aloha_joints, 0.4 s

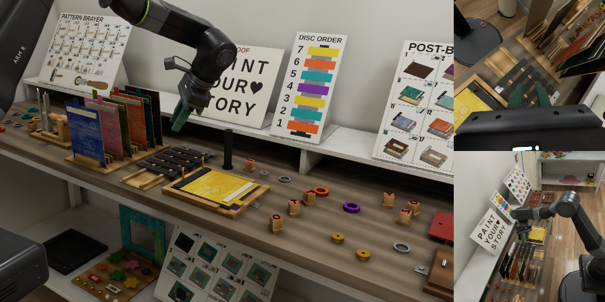R joints 17 48 62 26 86 21, 596 -124 133, -9 49 -87, 70 65 30, 27. Torso joints 458. Base. Camera -243 -716 462, 82 43 -37, 47 -88 2
[0.300, 0.836, 1.079, 0.461, 1.494, 0.360, 0.24, 0.458, 0.000, 0.000, 0.000]

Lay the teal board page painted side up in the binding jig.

[0.328, 0.875, 1.033, 0.767, 1.532, 0.708, 0.24, 0.458, 0.000, 0.000, 0.000]
